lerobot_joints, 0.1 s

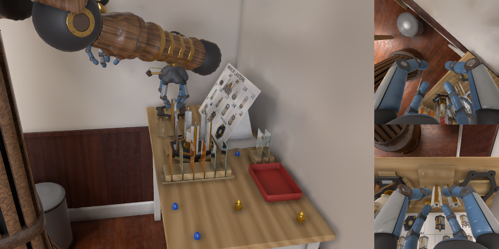R joints -4 70 -85 69 70 -87 55, 661 219 139, 0 0 -100, 95 30 0, 48, tips 0 -34 179, 34 0 179, 0 33 179, -34 0 179. L joints 93 82 -88 128 85 -96 -90, 466 491 300, 1 0 -100, 57 82 0, 66, tips 0 43 179, 42 0 179, 0 -42 179, -42 0 179. Torso joints 404. Camera -122 -893 694, 55 71 -44, 80 -60 3
{"right_j1.pos": -4.5, "right_j2.pos": 70.5, "right_j3.pos": -84.8, "right_j4.pos": 68.9, "right_j5.pos": 69.9, "right_j6.pos": -87.4, "right_j7.pos": 55.3, "right_grip.pos": 24, "right_thumb_x.pos": 0.0, "right_thumb_y.pos": -33.8, "right_thumb_z.pos": 178.7, "right_index_x.pos": 33.5, "right_index_y.pos": 0.3, "right_index_z.pos": 178.9, "right_middle_x.pos": -0.3, "right_middle_y.pos": 33.3, "right_middle_z.pos": 178.7, "right_ring_x.pos": -34.3, "right_ring_y.pos": -0.4, "right_ring_z.pos": 178.5, "left_j1.pos": 93.2, "left_j2.pos": 82.0, "left_j3.pos": -87.8, "left_j4.pos": 128.0, "left_j5.pos": 84.8, "left_j6.pos": -96.2, "left_j7.pos": -90.5, "left_grip.pos": 34, "left_thumb_x.pos": 0.0, "left_thumb_y.pos": 42.9, "left_thumb_z.pos": 179.1, "left_index_x.pos": 42.4, "left_index_y.pos": 0.0, "left_index_z.pos": 178.9, "left_middle_x.pos": 0.0, "left_middle_y.pos": -42.4, "left_middle_z.pos": 178.9, "left_ring_x.pos": -42.4, "left_ring_y.pos": 0.0, "left_ring_z.pos": 178.9, "t1.pos": 404.1}

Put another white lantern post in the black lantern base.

{"right_j1.pos": -4.2, "right_j2.pos": 71.1, "right_j3.pos": -86.1, "right_j4.pos": 69.2, "right_j5.pos": 70.8, "right_j6.pos": -86.5, "right_j7.pos": 55.7, "right_grip.pos": 24, "right_thumb_x.pos": 0.0, "right_thumb_y.pos": -33.8, "right_thumb_z.pos": 178.7, "right_index_x.pos": 33.4, "right_index_y.pos": 0.3, "right_index_z.pos": 178.9, "right_middle_x.pos": -0.3, "right_middle_y.pos": 33.4, "right_middle_z.pos": 178.7, "right_ring_x.pos": -34.5, "right_ring_y.pos": -0.4, "right_ring_z.pos": 178.9, "left_j1.pos": 93.2, "left_j2.pos": 82.0, "left_j3.pos": -87.8, "left_j4.pos": 128.0, "left_j5.pos": 84.8, "left_j6.pos": -96.2, "left_j7.pos": -90.5, "left_grip.pos": 34, "left_thumb_x.pos": 0.0, "left_thumb_y.pos": 43.0, "left_thumb_z.pos": 179.4, "left_index_x.pos": 42.7, "left_index_y.pos": 0.0, "left_index_z.pos": 179.0, "left_middle_x.pos": 0.0, "left_middle_y.pos": -42.7, "left_middle_z.pos": 179.0, "left_ring_x.pos": -42.7, "left_ring_y.pos": 0.0, "left_ring_z.pos": 179.0, "t1.pos": 403.8}
